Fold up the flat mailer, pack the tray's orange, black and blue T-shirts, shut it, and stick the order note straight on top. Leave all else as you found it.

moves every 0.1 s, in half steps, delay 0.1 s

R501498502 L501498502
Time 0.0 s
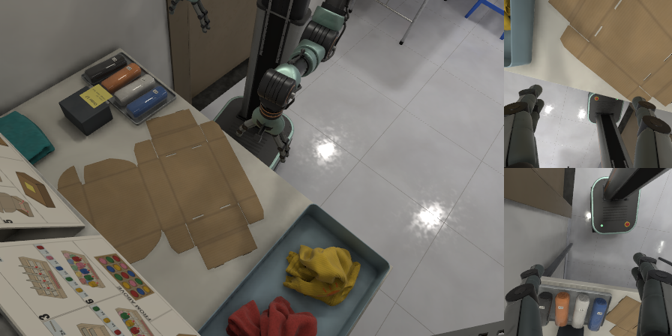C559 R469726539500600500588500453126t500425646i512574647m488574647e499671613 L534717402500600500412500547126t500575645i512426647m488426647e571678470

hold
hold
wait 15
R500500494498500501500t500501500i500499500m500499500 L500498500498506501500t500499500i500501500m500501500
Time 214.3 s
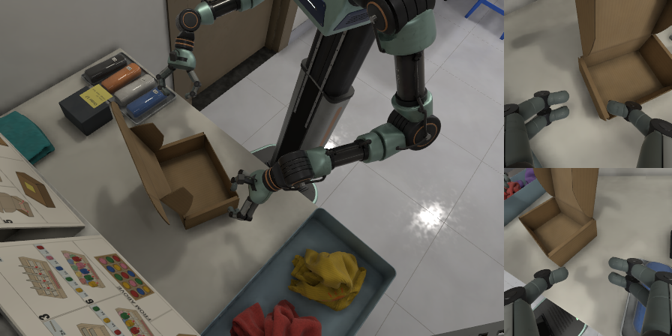C559 R465734460485568428407514533054t500464634i512535635m488536635e539675546 L518728361440580504489487599048t500533629i512468631m488468631e629662382

R462484602514558482500 L548462486542478508500
R461484603516558481500 L525480492521488505500
R458482608515560479500
R455482612517562478500
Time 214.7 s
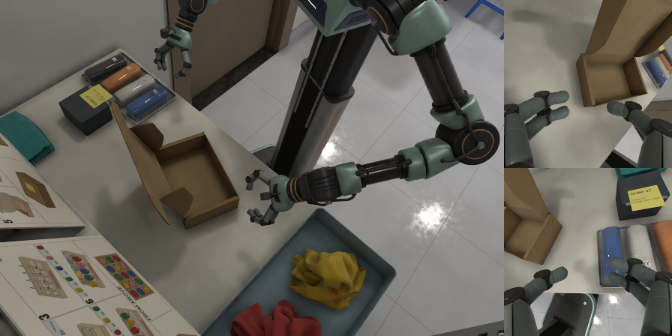C559 R456730482469579447431520569055t500464634i512535635m488536635e533665565 L526722359435575515478463590048t500533629i512468631m488468631e635647368

R455484610517560478500
R456482607518562480500
R465484587515550483500
R481490546508528493500
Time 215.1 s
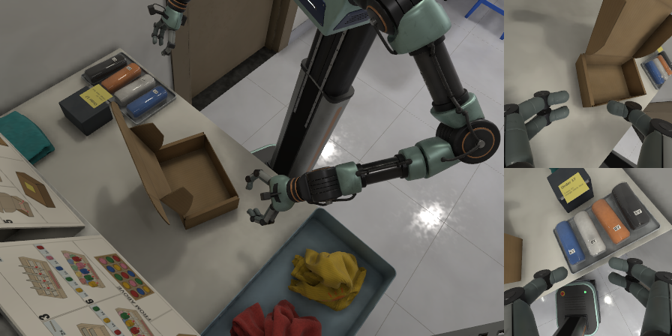C559 R448727502464588468464518592055t500464634i512535635m488536635e521654576 L526722359435575515478463590048t500533629i512468631m488468631e635647368

R495498515
R503500501500502500500
hold
hold
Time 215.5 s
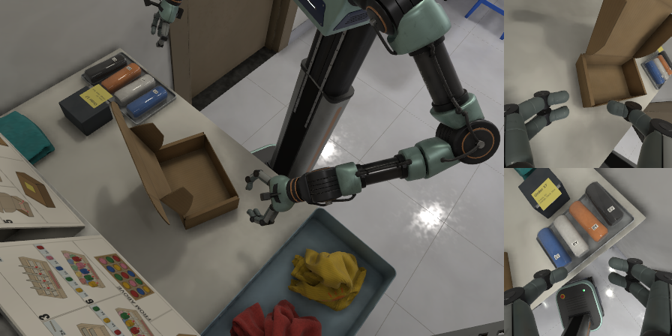C559 R445726508464590476477516596055t500464634i512535635m488536635e517650579 L526722359435575515478463591048t500533629i512468631m488468631e635647368

hold
hold
R500500500 L503498503
hold
hold
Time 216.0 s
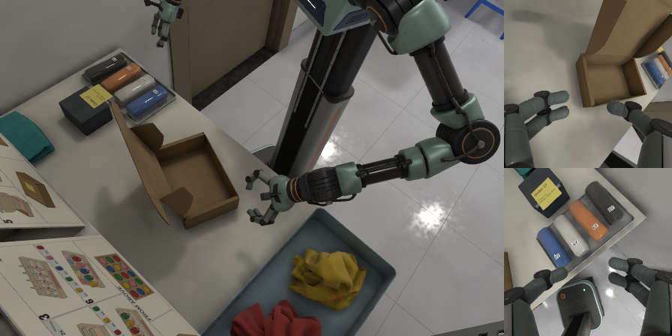C559 R445727508464590476477516596055t500464634i512535635m488536635e517650579 L526722359435575514478464591048t500533629i512468631m488468631e635647368

L502498499
hold
hold
Rt500496503i500504503m500503503
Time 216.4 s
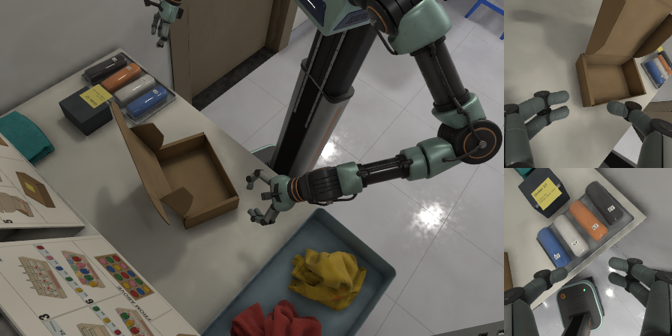C559 R445727508464590476477516596055t500464634i512535635m488536635e517650579 L526722359435575515478464591048t500533629i512468631m488468631e635646368

Rt500485509i500514509m500514509
Rt500475512i500523512m500523512
Rt500470509i500528509m500528509
Ri500525503m500525503 L501498502
Rt500486499
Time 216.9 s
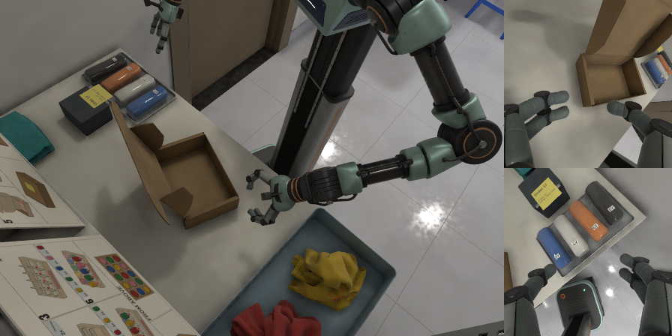C559 R445727508464590476477516596103t500439647i512559647m488559647e517650579 L526722359435575515478464591048t500533629i512468631m488468631e635646368

hold
hold
hold
Lt500503504i500496504m500497504
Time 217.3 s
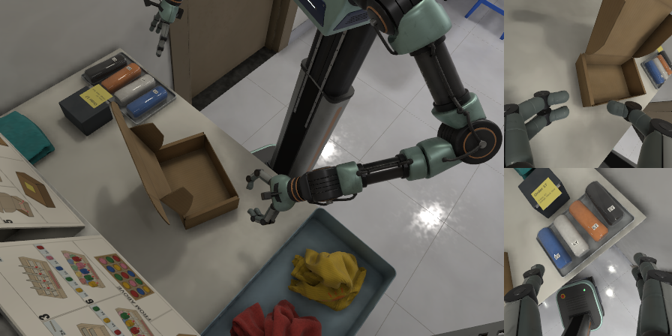C559 R445727508464590476477516596126t500425646i512574647m488574647e517650579 L526721359435575514478464591048t500533629i512468631m488468631e635646368

Lt500513512i500485512m500485512
Lt500527516i500470516m500470516
Lt500534512i500469512m500469512
Li500475504m500475504
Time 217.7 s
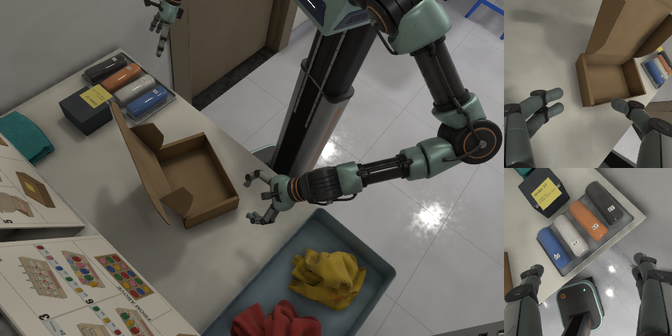C559 R445727508464590476477516596126t500425645i512574647m488574647e517650579 L526721359435575515478464591077t500546641i512452643m488452642e635646368

Lt500516500i500486500m500486500
Lt500507499
hold
hold
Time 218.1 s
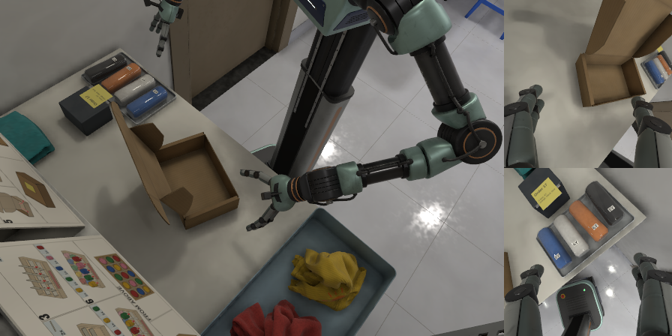C559 R445727508464590476477516596126t500425645i512574647m488574647e517650579 L526721359435575515478464591126t500575646i512426647m488426646e635646368

B498499505
B492498515
B486496529
B480493541
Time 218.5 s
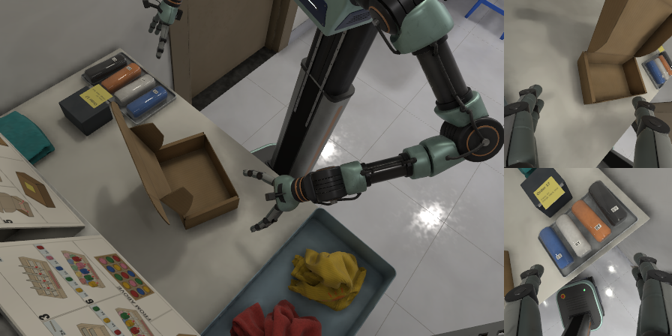C559 R445727505465590475474516595126t500425645i512574647m488574647e516650579 L530722359435575513476463590126t500575646i512426647m488426646e638646370

R506496504 B474491552
B468489563
L501498504500500500500 B465488571
B464487575
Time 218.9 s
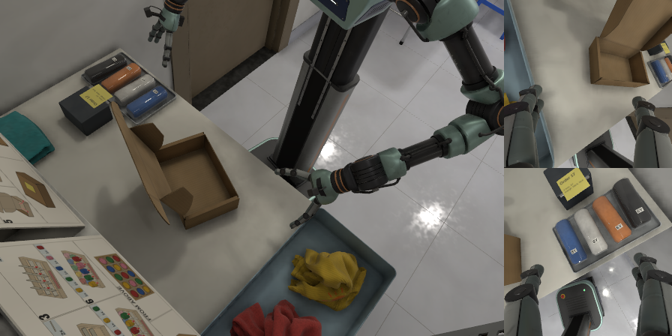C559 R449727495469590470459516590126t500425645i512574647m488574647e508650578 L557722364434575502462463585126t500575646i512426647m488426646e659646389

B462486579
B461485580
B462486578
B464487575
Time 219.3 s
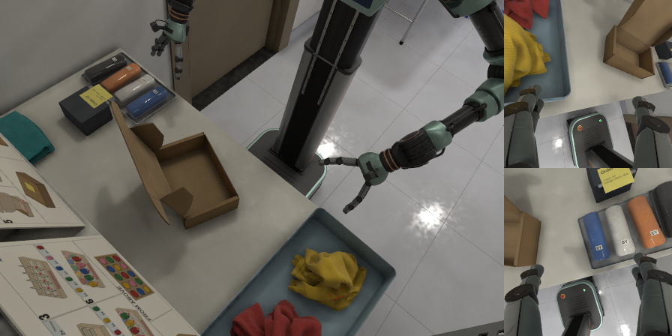C559 R459727479478590463438516577126t500425645i512574647m488574647e493651573 L596722379435575486442463572126t500575646i512426647m488426646e690647434

B467488569
L500498500 B471489559
B476492550
B481494539
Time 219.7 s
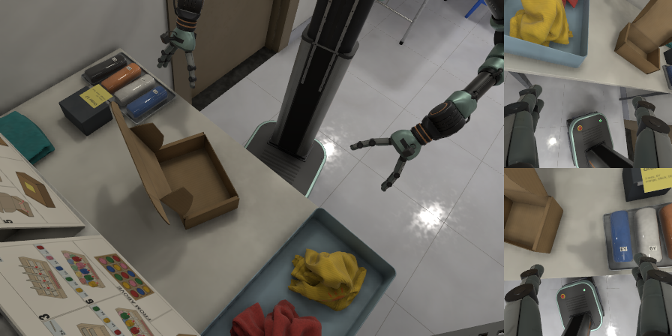C559 R467726470484590460426516565126t500425645i512574647m488574647e486651569 L618721394438575475431463562126t500575646i512426647m488426646e701646459

B488496526
B494498511
hold
hold
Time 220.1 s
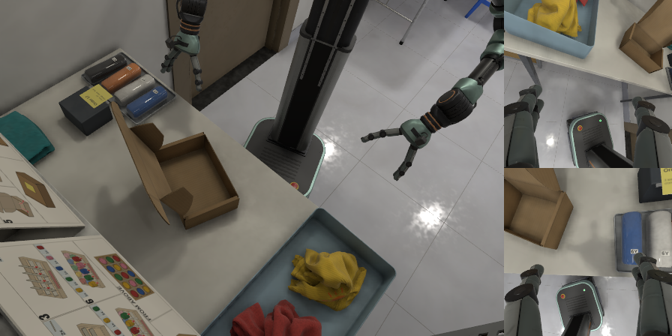C559 R470726467487590459422516560126t500425645i512574647m488574647e482651567 L626721401440575471427463557126t500575646i512426647m488426646e706646475

hold
hold
hold
hold
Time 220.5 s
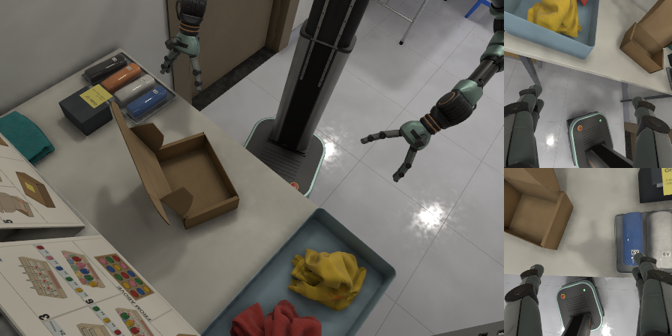C559 R470727467487590459422516561126t500425645i512574647m488574647e483651567 L626722400440575471427463557126t500575646i512426647m488426646e706646475

R501504502 L501504502
R500510500e500512500 L500510500e500512500
R500512500e496514500 L500512500e503514497
hold
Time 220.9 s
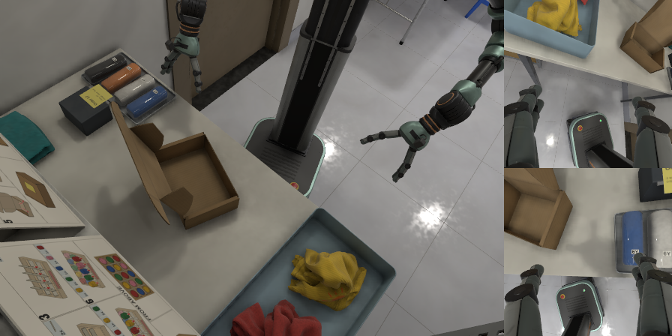C559 R470728467486590459422516561126t500425645i512574647m488574647e483652567 L626723401440575471427463557126t500575646i512426647m488426646e706648475

R501500502 L501500502
hold
hold
hold
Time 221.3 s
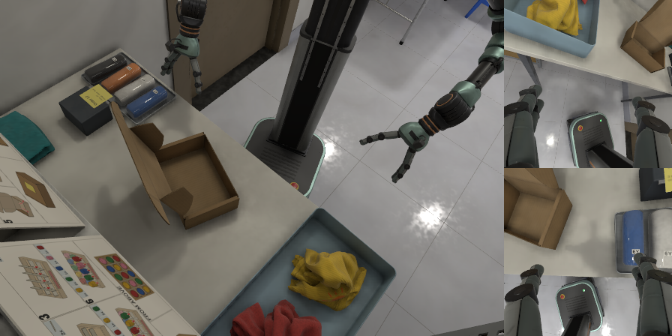C559 R470729467487590459422516561126t500425645i512574647m488574647e482653567 L626724401440575471427463558126t500575646i512426647m488426646e706648475

R465508520503500501500t500505500i500495500m500495500
R428516541504502505500t500512500i500488500m500488500
R408518551505502507500t500512500
R408518551504502505500t500510499i500490499m500490499
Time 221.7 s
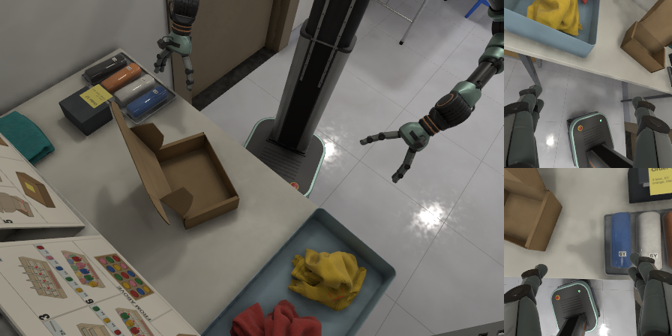C559 R458731474484591461422512562111t500435646i512564647m488564647e473641566 L626724401440575471427463557126t500575646i512426647m488426646e706648475

R412518549506502504500t500507500i500490500m500490500
R412518549507502506500t500505500i500489500m500489500
R411518552507502506500t500505500i500488500m500488500
R411516552505502507500t500506500i500489500m500489500
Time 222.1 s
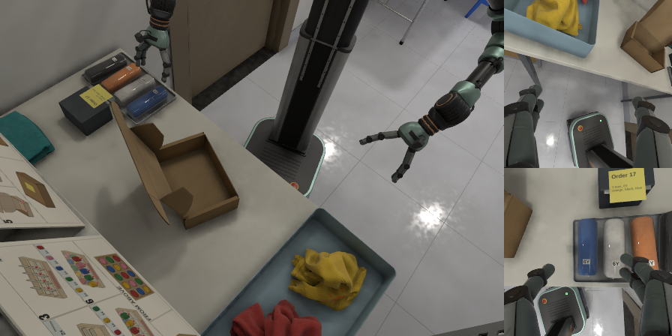C559 R441735482481591464423508563094t500442646i512553647m488553647e466633564 L626724401440575471427463557126t500575646i512426647m488426646e706648475

R412518549505502507500t500507500i500489500m500489500
R410518550507502506500t500508500i500488500m500488500
R412518551506502504500t500509500i500495500m500495500
R419516546504502505500t500509500i500495500m500495500
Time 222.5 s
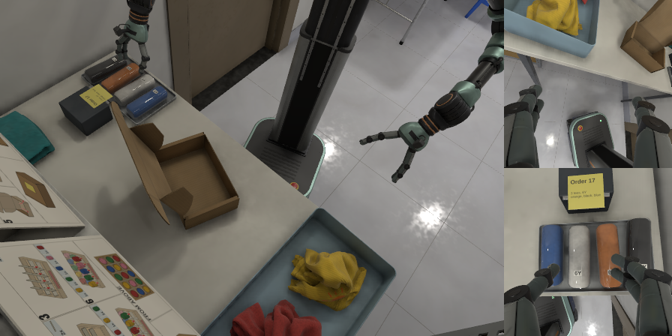C559 R420740494477592469423502564070t500452646i512539647m488539647e465633562 L626724401440575471427463557126t500575646i512426647m488426646e706648475

R450510530t500509500i500496500m500496500
R483504511501500504500t500509500
Rt500501500i500496500m500496500
R503498501t500502500i500499500m500499500
